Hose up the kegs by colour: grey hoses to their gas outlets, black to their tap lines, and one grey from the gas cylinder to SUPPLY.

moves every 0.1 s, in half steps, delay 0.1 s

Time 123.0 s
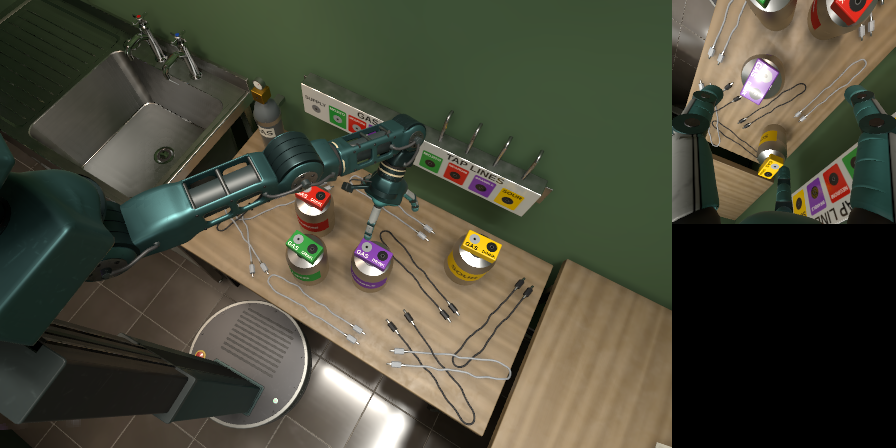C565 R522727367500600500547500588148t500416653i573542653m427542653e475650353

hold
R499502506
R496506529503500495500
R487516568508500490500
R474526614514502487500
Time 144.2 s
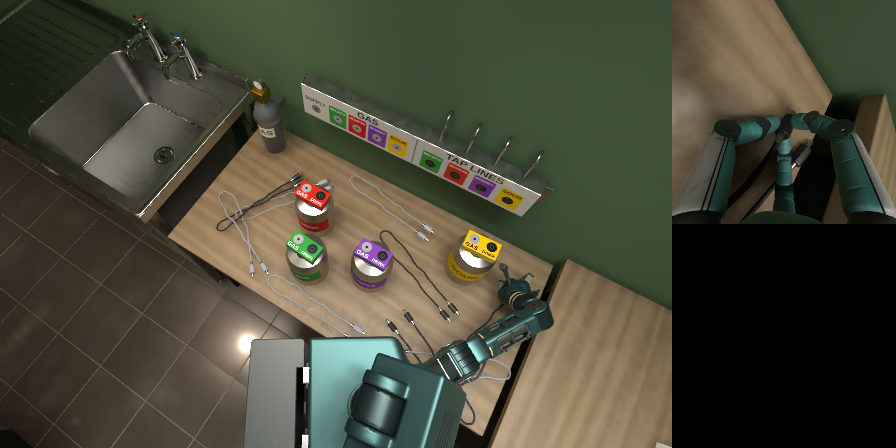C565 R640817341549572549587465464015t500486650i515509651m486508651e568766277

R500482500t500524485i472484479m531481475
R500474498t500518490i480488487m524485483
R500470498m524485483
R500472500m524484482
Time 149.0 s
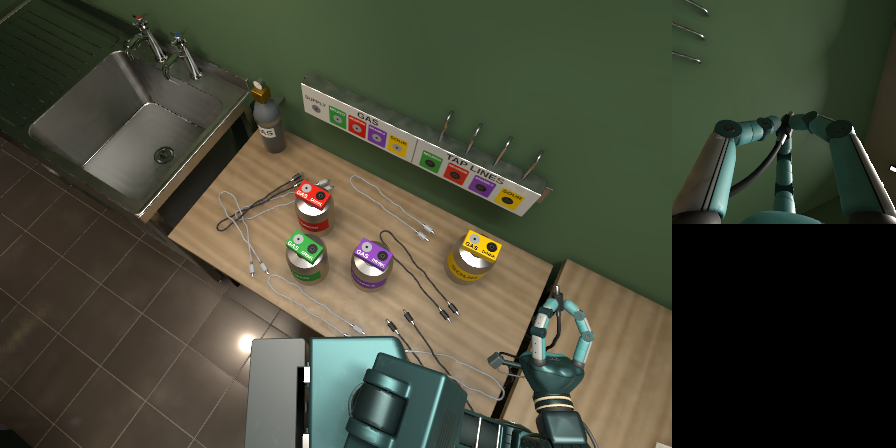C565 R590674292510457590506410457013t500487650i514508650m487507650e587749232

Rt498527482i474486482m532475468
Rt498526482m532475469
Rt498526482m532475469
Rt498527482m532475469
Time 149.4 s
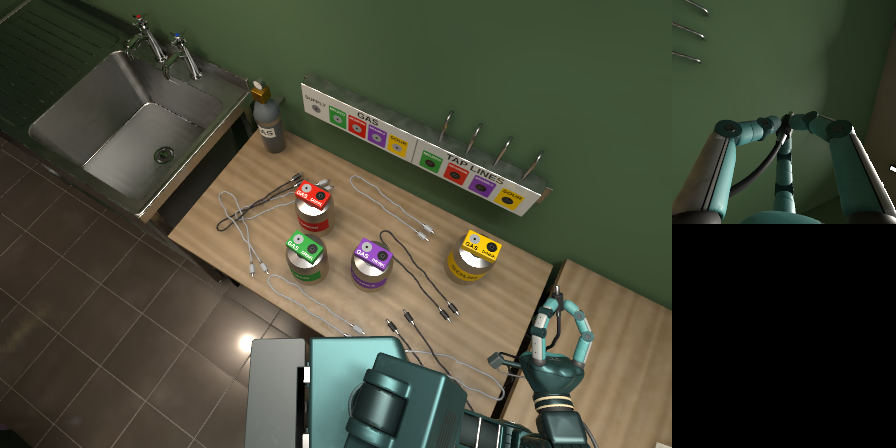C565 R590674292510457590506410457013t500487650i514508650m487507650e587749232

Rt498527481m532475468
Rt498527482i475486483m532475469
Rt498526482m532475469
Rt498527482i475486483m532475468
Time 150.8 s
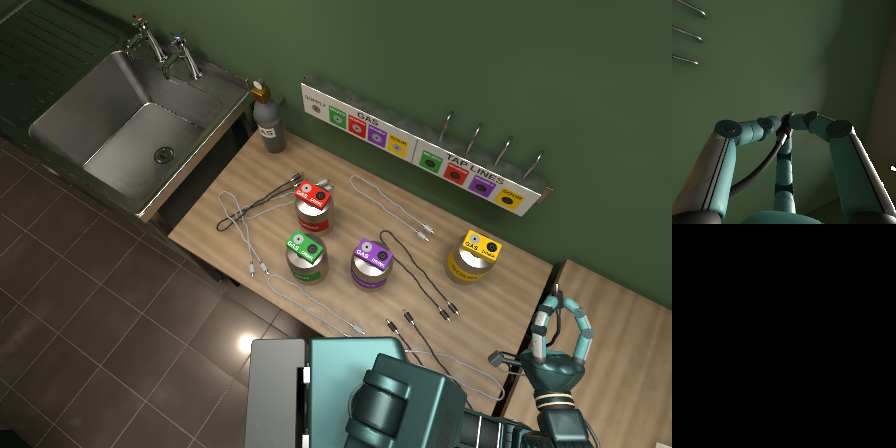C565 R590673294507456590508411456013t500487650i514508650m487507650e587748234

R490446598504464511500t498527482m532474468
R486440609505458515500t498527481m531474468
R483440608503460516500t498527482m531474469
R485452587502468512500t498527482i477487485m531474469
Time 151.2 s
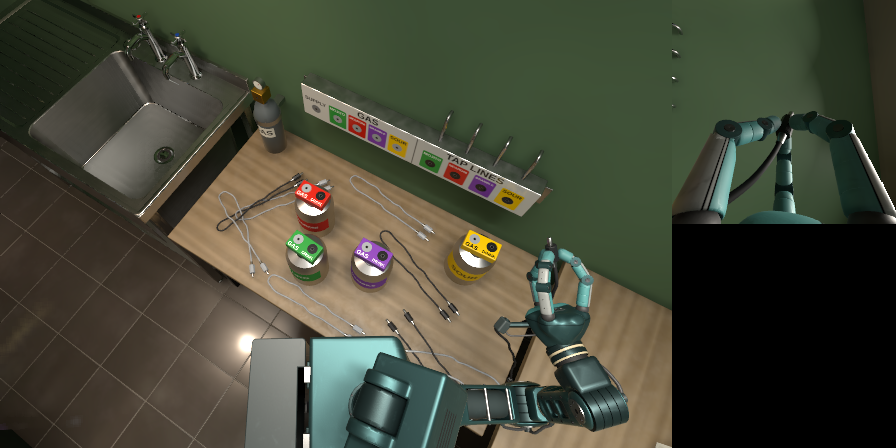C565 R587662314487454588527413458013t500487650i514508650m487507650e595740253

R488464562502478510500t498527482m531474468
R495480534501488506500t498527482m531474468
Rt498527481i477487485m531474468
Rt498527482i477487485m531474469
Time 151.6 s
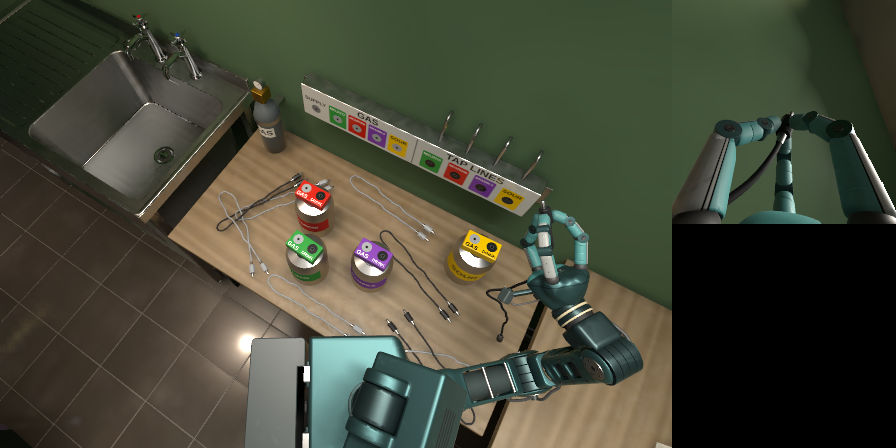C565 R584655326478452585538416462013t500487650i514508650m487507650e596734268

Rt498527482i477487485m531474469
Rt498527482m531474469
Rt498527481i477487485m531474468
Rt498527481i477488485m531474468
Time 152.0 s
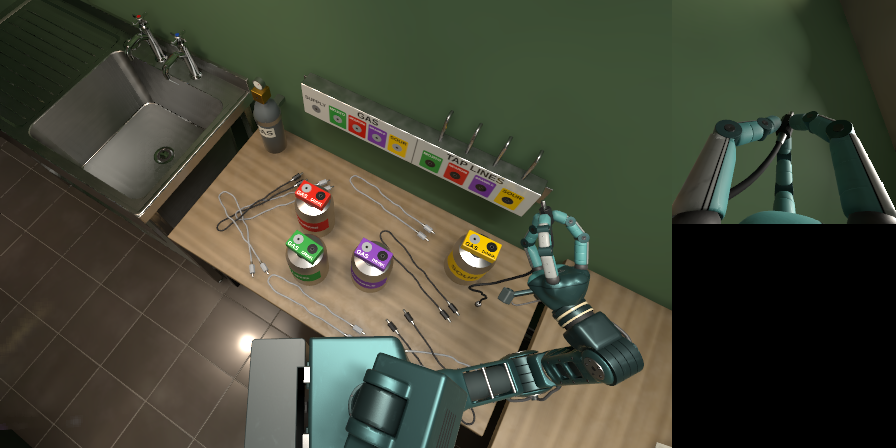C565 R584655325478452585537416462013t500487650i514508650m487507650e596734268

Rt498527482m531474469
Rt498527482i478488486m531474469
Rt498527482i478488486m531473469
Rt498527482i478488486m531473469
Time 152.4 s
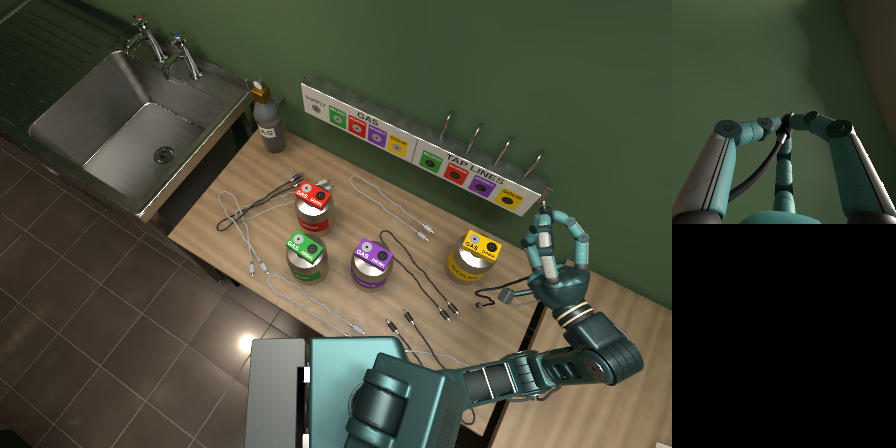C565 R585655325478452585537416462013t500487650i514508650m487507650e596734268

Rt498527481i478488486m531473468
Rt498527481i478488486m531473468
Rt498527481i478488486m531473468
Rt498527482m530473469
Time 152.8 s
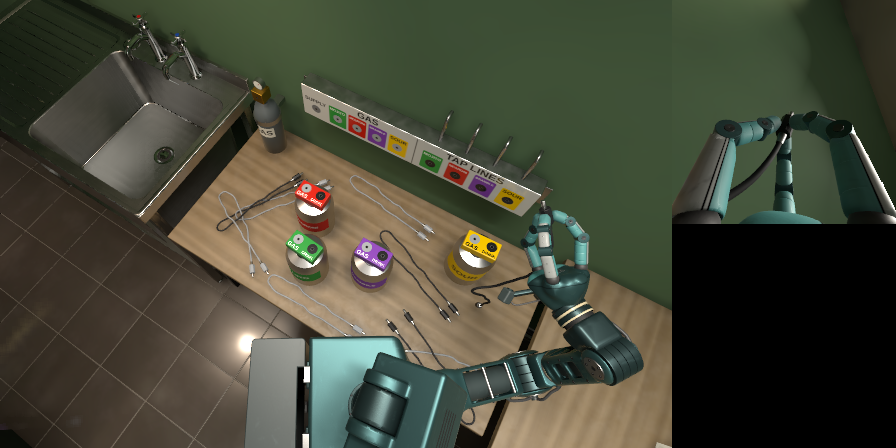C565 R585655325478452585537416462013t500487650i514508650m487507650e596734268

Rt498527482m530473469
Rt498527482i478488487m531473469
Rt498527482i479488487m531473468
Rt498527481m531473468
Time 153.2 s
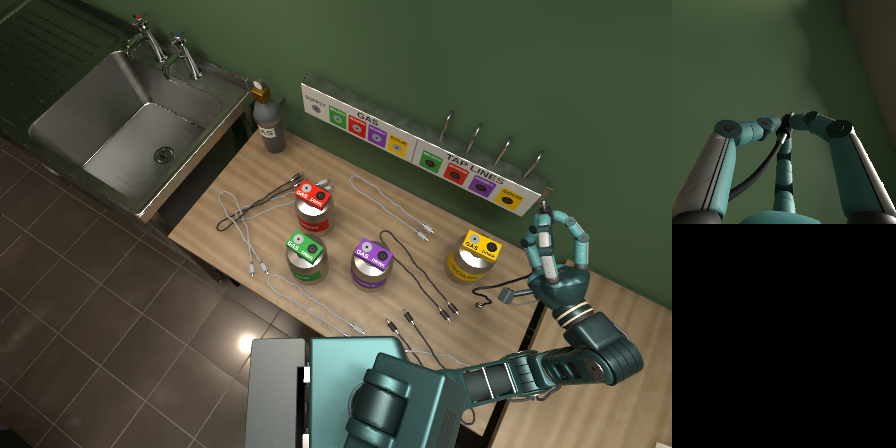C565 R585655325478452585537416462013t500487650i514508651m487507650e596734268

Rt498527481m531473468
Rt498527482m531473468
Rt498527482m531473468
Rt498527482m531473468
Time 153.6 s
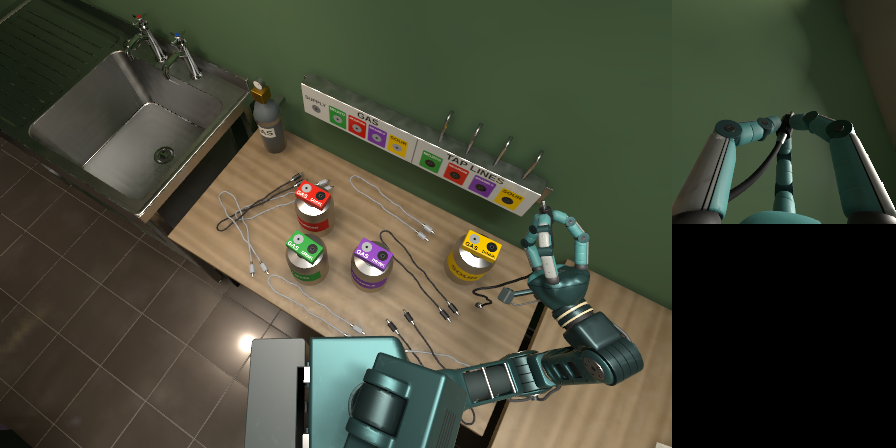C565 R585655325478452585537416462013t500487650i514508651m487507650e596734268

Rt498527481m531473468
R503506495t498527481i479489487m531473468
R509524484t498527481m530473468
R517546472t498527482m530473468
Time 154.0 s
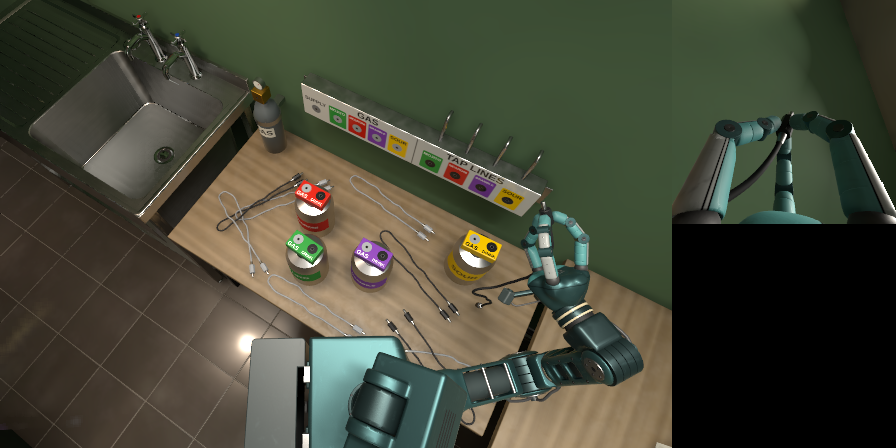C565 R585656325478452585537416462013t500487650i514508651m487507650e596734268

R524564460t498527482i479489487m530472468
R528576457t498527481i479489487m530473468
R523584461t498523485i484492492m526474474
R510590469t498519489i488494494m522477480
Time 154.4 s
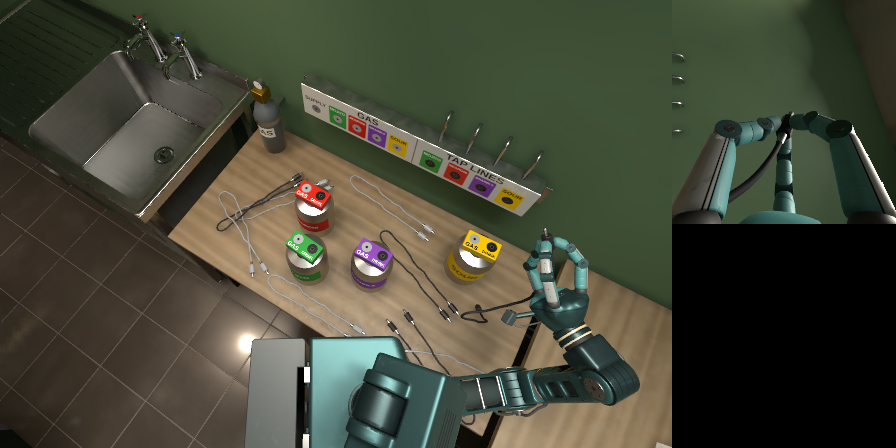C565 R590672316478452585537416461013t500487650i514508651m487507650e590748259

R498592478t498522487i486493493m525475476
R493590487496500503500t498525484i482491490m528474472
R495580497492504512500t498525483i482490489m529474471
R500568508483508526500t498522486i486493492m526475475
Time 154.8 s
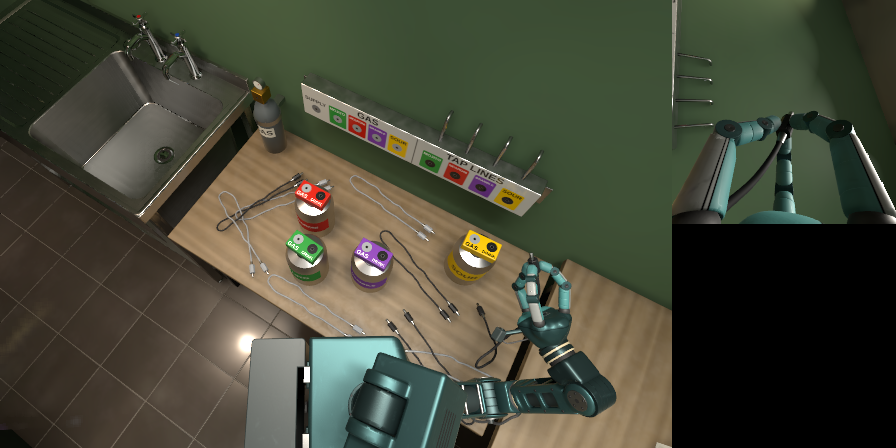C565 R590689313479452585539416462013t500487650i515508651m487507650e581759256

R507554523472514543500t498521487i488494494m524476477
R511546532462516555500t498523485i484492491m527475474
R514542538460520561500t498526482i480489488m530474470
R514542540458520564500t498528480i477487485m532473466
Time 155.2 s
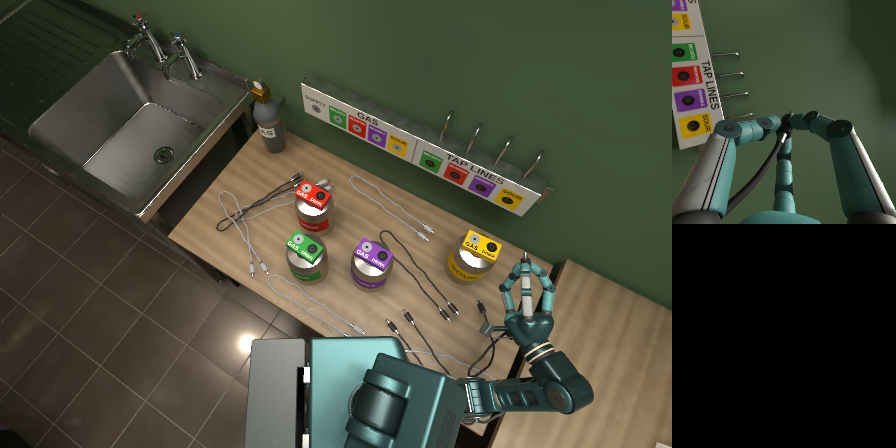C565 R592700318501468595561425474013t500487650i515508651m487507650e574765256

R514542540460522563500t498528480m532473466
R514542540462522563500t498527481i477488485m530473468
R514542538464524565500t498526482i478488486m530473470
R514542538465526566500t498526482i478488486m530473470
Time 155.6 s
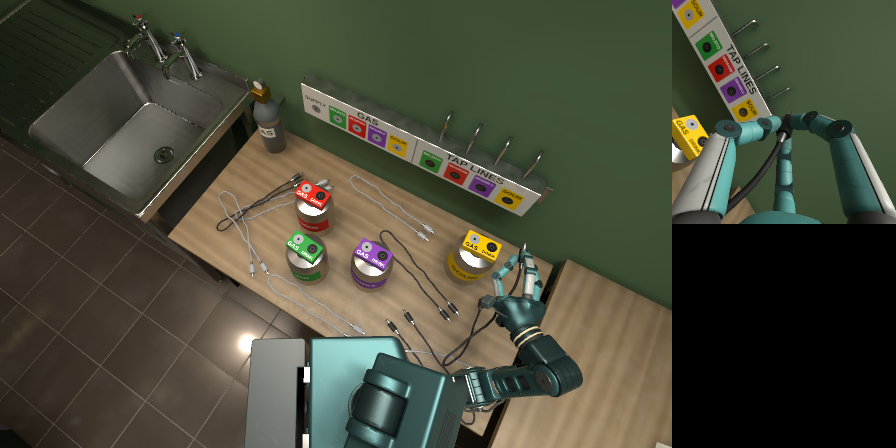C565 R596710326524501597585452480013t500487650i514508651m487507650e576764262

R514542538467528566500t498524484i481490489m528474473
R514540538467530566500t498521487i487493493m523476477
R512540538469530566500t498520487i488494494m523476478
R512540536471530565500t498523485i484492491m527475474
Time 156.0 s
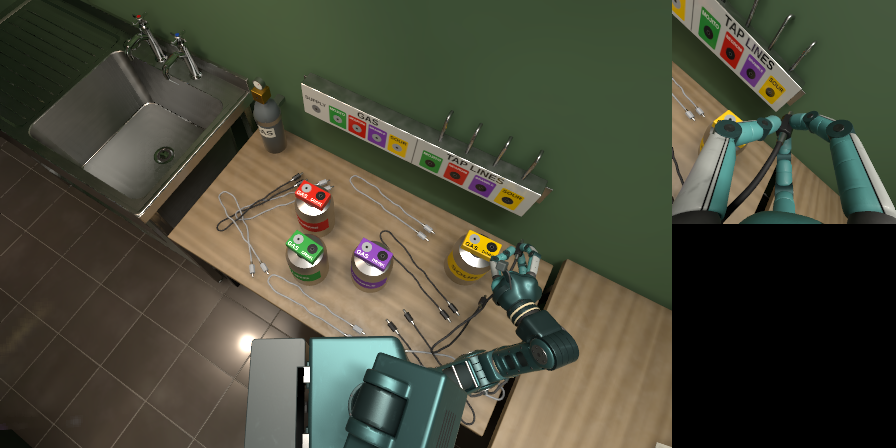C565 R599721335533542585594493466013t500487650i515509651m487507650e578758274

R512540536471532565500t498522487i486493493m525475476
R512538536468534564500t498522486i485492492m526475475
R510536537468534564500t498522487i486493493m525475476
R509536535468534562500t498525484i482490490m528474472
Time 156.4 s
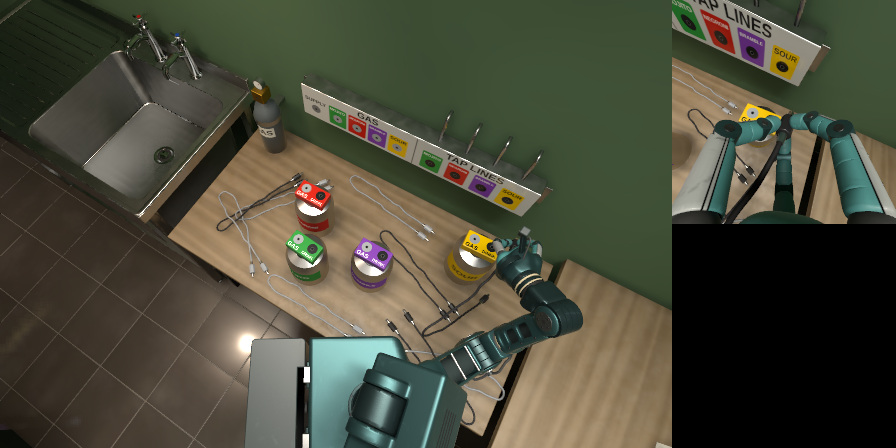C565 R601728341526569567582521447013t500487650i515508651m487507650e579755281

R511538534465534560500t498527481i478488487m531473468
R511538532463536559500t498528480i477487485m532473466
R509536533463536557500t498528480i477488485m531473467
R509536533462536555500t498527482i477488486m530473470
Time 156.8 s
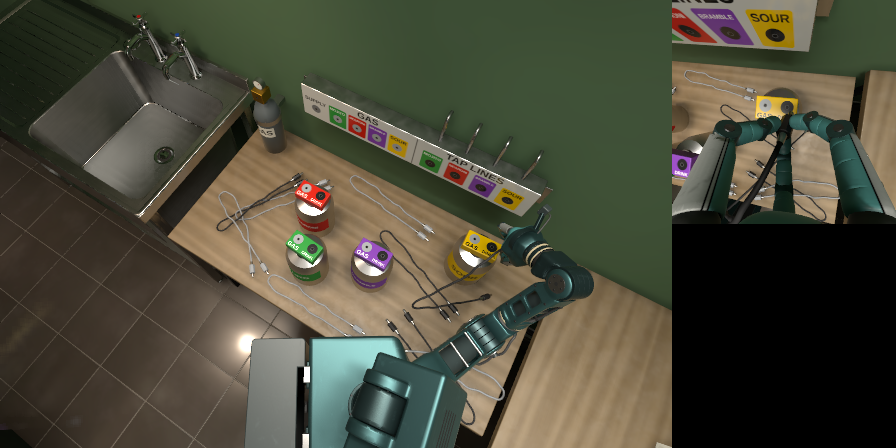C565 R602737348505590543553534422013t500487650i514508651m487507650e579748290

R508536531463534550500t498526482i478488486m530473470
R508536527467532546500t498527482i478488486m530473469
R506534521473528536500t498527481i478488486m531473468
R505532515479522527500t498527481i478488486m531473468
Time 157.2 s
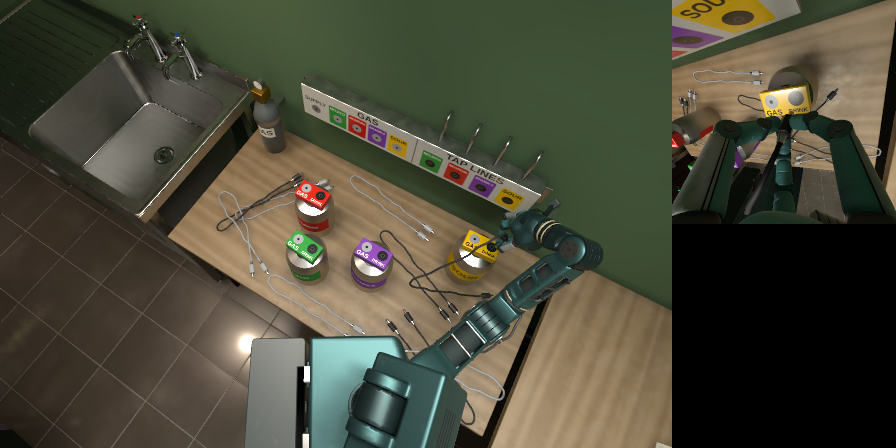C565 R603745353479596520522525406013t500487650i514508651m487507650e581740297

R502530510487514517500t498527482i478488486m530473469
R501526506494508509500t498526483i479489488m529473471
R501518504497504505500t498521487i487493493m523476478
R500510502t498520488i488494494m522477479
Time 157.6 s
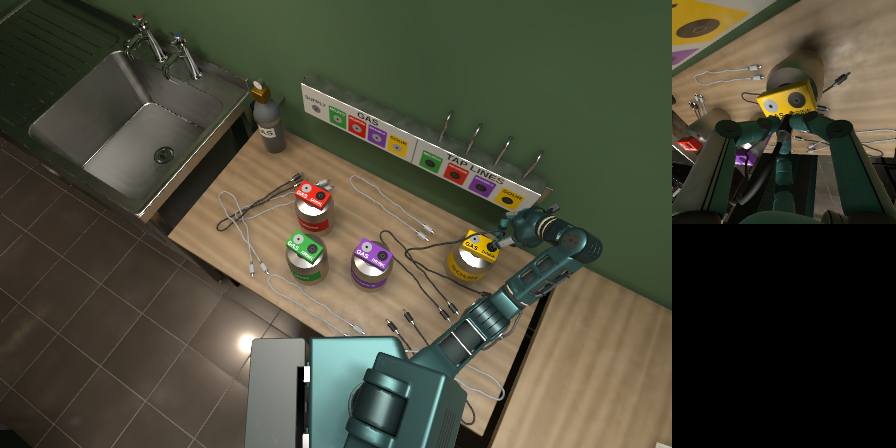C565 R603751355469594514511518402013t500487650i514508651m487507650e580739298

Rt498520488i488494494m524476478
Rt498520488i487494494m524476478
Rt498521488i487494494m524476478
Rt498521488i487494494m523476478
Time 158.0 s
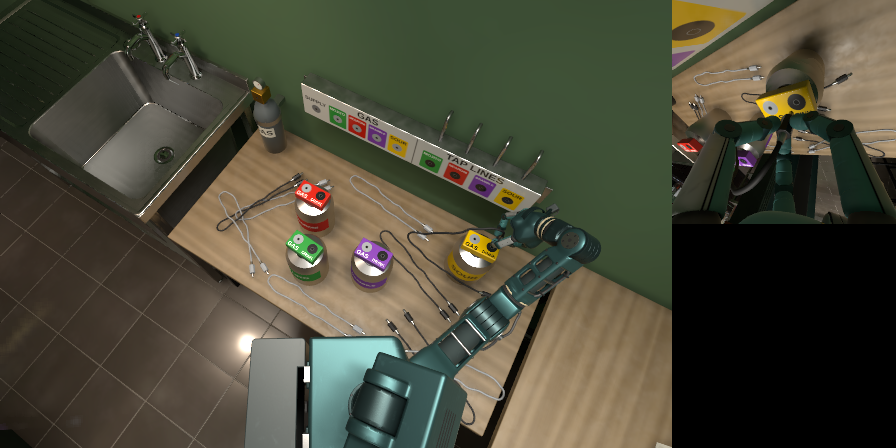C565 R603751355469594514510517402013t500487650i515509651m487507650e580739298

Rt498521488m523476478
Rt498521487m523476478
Rt498521487m523476478
Rt498521487m523476478
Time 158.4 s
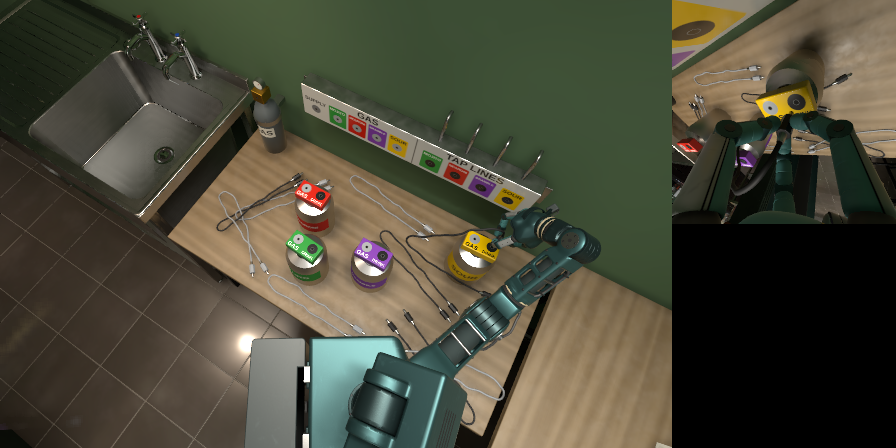C565 R603751355469594514510517402013t500487650i515509651m487507650e580739298

Rt498521487m523476478
Rt498521487m523476478
Rt498521487m523476478
R502510500498500498500t498521487m523476478
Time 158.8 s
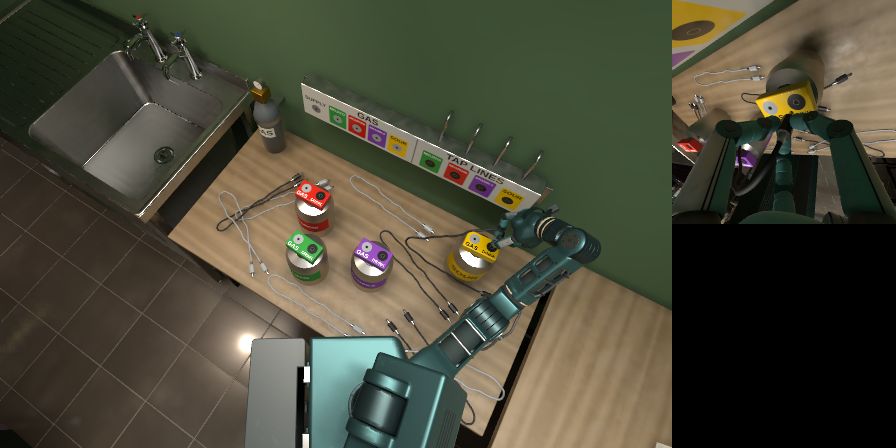C565 R603751355469594514510517402013t500487650i515509651m487507650e580739298

R502526502497500496500t498521487m523476478
R503532504497500496500t498521487m523476478
R502524502t498521487m523476478
R500514500t498521487i487493493m523476478
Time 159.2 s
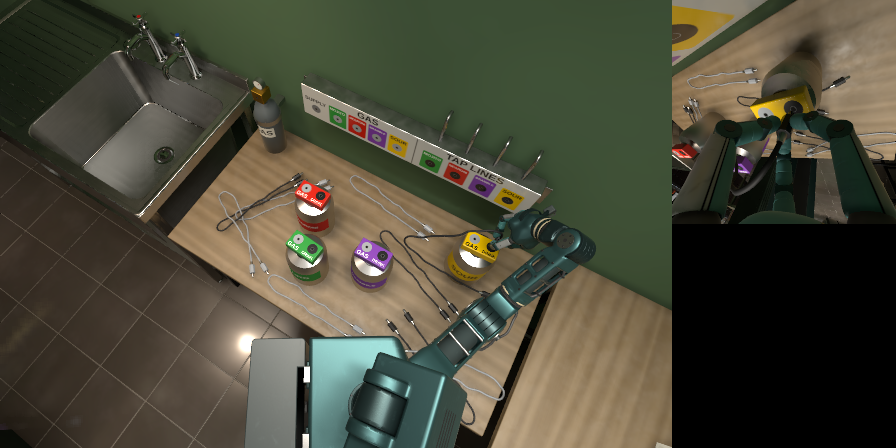C565 R604756356471595512511516402013t500487650i515509651m487507650e579741298

R500510498t498521487i487493493m523476478
R500510500t498521487i487493493m523476478
R500512500t498521487i487493493m523476478
R500512500t498521487i487493493m523476478
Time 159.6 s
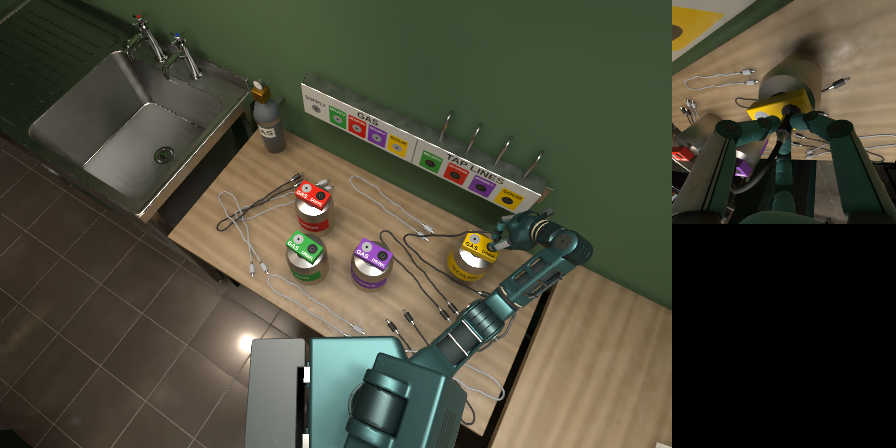C565 R604759356471595512511516402013t500487650i515509651m487507650e578742298

R500510500t498521486i485492492m523476478
R500510500t498524484i481490489m526475475
Rt498526482i477488486m529474471
Rt498528480i475486484m530474469
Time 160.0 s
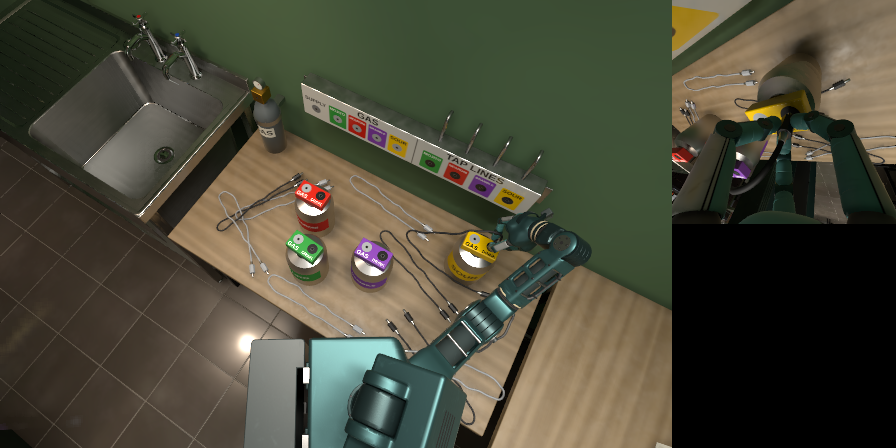C565 R604759355471595512511516402013t500487650i515509651m488507649e578743298

Rt498528480m530474469
Rt498527481m529474471
Rt498526481m528474472
R500510500t498527481m529474472
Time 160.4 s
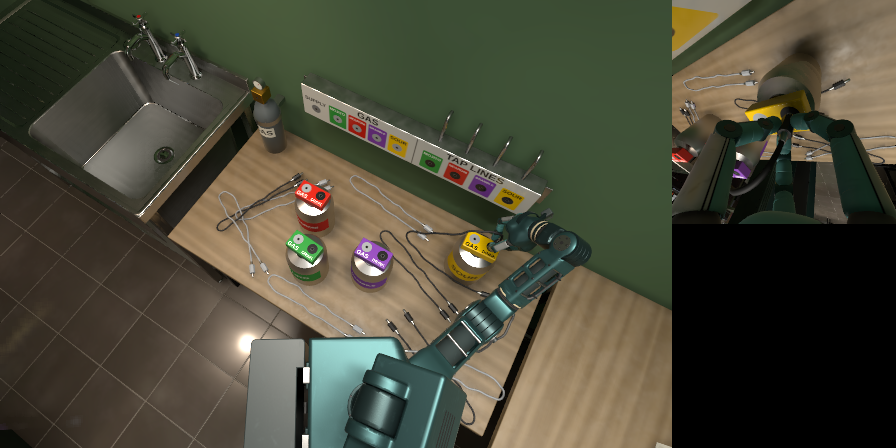C565 R604760355471595512511516402012t500488649i515509651m488507649e578743298

R500518502t498527481m529474471
R500528502t498526482m529474472
R498536502t498526482m527475473
R501540504t498526482m527475474
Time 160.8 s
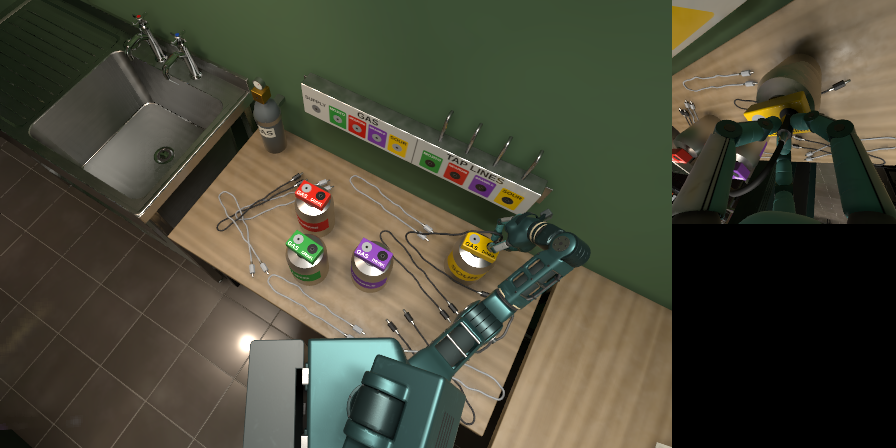C565 R604761355472595513511517402012t500488649i515509650m488507649e578744297

R501544504t500524484i468481474m531482475
R501548504
R501548506
hold
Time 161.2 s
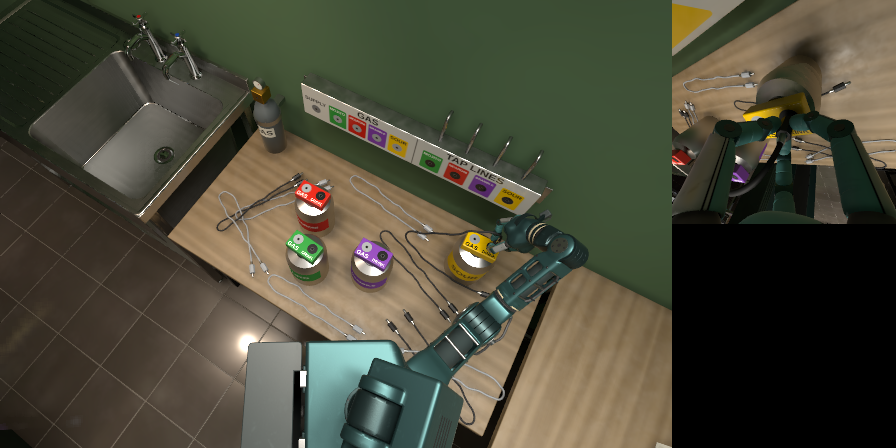C565 R604761355472595514511517402012t500488649i514508649m488507648e578744297

hold
R499528504
R496510503
R496500503
R496492501
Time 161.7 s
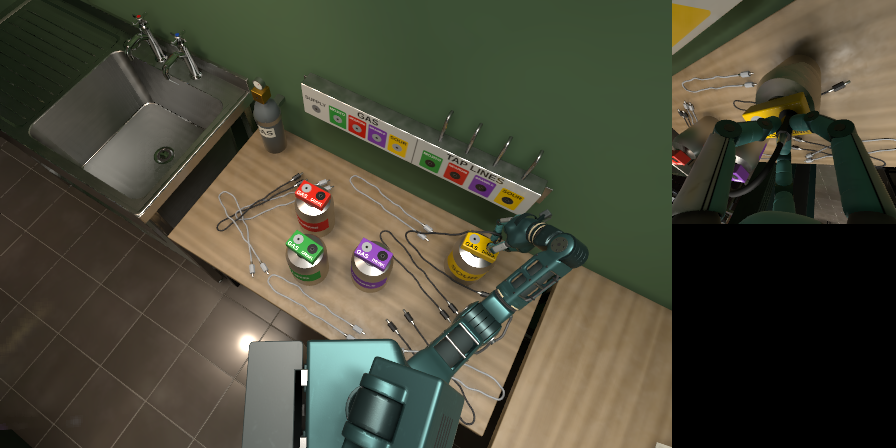C565 R604761355472595512511516402012t500487649i514508649m488507649e578744297

R496488501
hold
R496494501
R496502501
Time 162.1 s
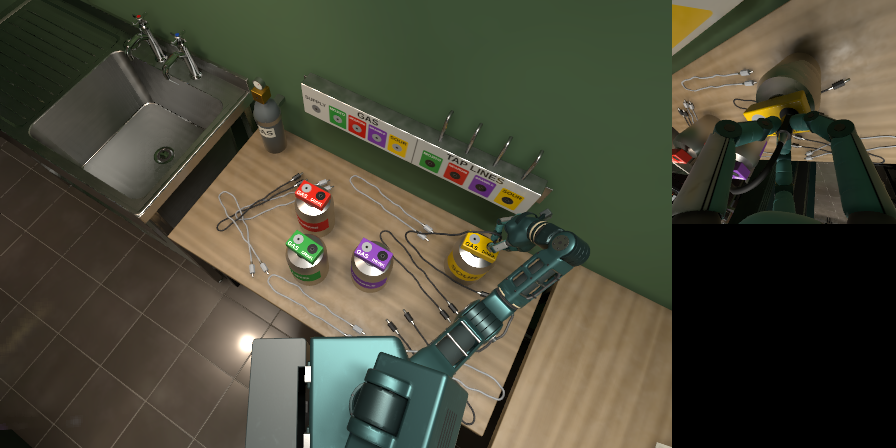C565 R604760355471595512511515402012t500487650i515508650m488507650e578744298

R496512503
R496524503
R497536505
R497544505
